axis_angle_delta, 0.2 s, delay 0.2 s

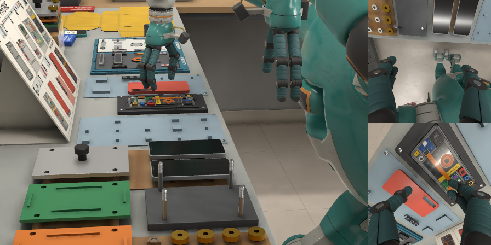R 458 -255 45, 0 0 -100, 64 77 0, 72, tips 0 -45 146, 12 45 147, -12 45 147. L 293 228 200, 0 0 -100, 0 -100 0, 126, tips 0 75 145, 12 -74 147, -12 -74 147. Base. Camera 561 1205 526, -10 -92 -38, -99 11 1

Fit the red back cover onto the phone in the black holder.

right position: 1.2 -5.2 -0.2; rotation: 0.00 -0.01 1.00 30.3; gripper: 7.3; thumb: 0.0 0.0 0.0; index: 0.0 0.0 0.0; middle: 0.0 -0.1 0.0
left position: 0.0 0.0 -0.1
base: 0.0 0.0 0.0
